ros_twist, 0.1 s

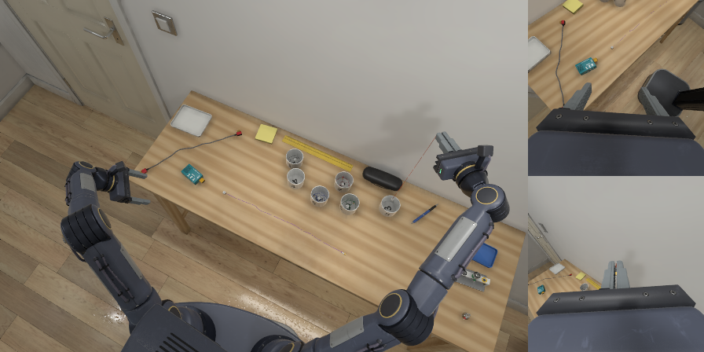R 692 -407 576, 84 45 -31, 47 -88 0, 3. L 451 439 242, 30 -53 -79, -87 -50 0, 88. Camera 60 -153 1502, 39 15 -91, 29 -96 -4

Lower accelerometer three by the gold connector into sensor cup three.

right_twist: {linear: {x: 0.000, y: 0.000, z: 0.000}, angular: {x: 0.00, y: 0.00, z: 0.00}}
right_gripper: {position: 0.000}
left_twist: {linear: {x: 0.000, y: 0.000, z: 0.000}, angular: {x: 0.00, y: 0.00, z: 0.00}}
left_gripper: {position: 0.088}
